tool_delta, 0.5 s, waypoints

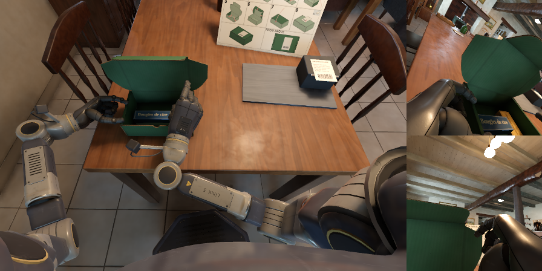R -67 424 376, -12 34 93, 49 -80 35, 50, tips 15 3 124, 15 91 125, 6 44 75, -10 40 66, -21 39 60. L -270 505 378, 95 30 1, 0 2 -100, 36, tips 22 -13 124, 20 -84 126, 7 -44 73, -10 -40 65, -21 -40 58. Base. Head -9 60. Camera 1339, 0 87 50, 100 0 0

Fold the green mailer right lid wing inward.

R478517500517504539499t500500501i500499500m500500500r500500500l500500500 L491501503499499498504t493504500i495501500m500500499r500500500l500500500 B500500500
